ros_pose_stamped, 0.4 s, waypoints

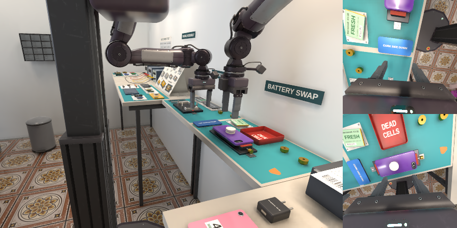R 362 -6 120, 0 0 -100, 0 -100 0, 68. L 328 218 82, 0 0 -100, -98 -20 0, 68. Base. Camera 58 -613 321, 15 94 -31, 99 -16 2
right_pose: {position: {x: 0.3618, y: -0.0061, z: 0.1197}, orientation: {x: 1.000, y: 0.000, z: -0.002, w: 0.002}}
right_gripper: {position: 0.0682}
left_pose: {position: {x: 0.3276, y: 0.2178, z: 0.0821}, orientation: {x: 0.774, y: -0.633, z: 0.002, w: 0.001}}
left_gripper: {position: 0.0683}
base: {forward: 0.0000, left: 0.0000, turn_left: 0.000}

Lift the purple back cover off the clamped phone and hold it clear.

right_pose: {position: {x: 0.3613, y: -0.0062, z: 0.1199}, orientation: {x: 1.000, y: -0.001, z: -0.001, w: 0.002}}
left_pose: {position: {x: 0.3271, y: 0.2178, z: 0.0823}, orientation: {x: 0.774, y: -0.633, z: 0.003, w: 0.000}}
base: {forward: 0.0165, left: 0.0000, turn_left: -0.035}
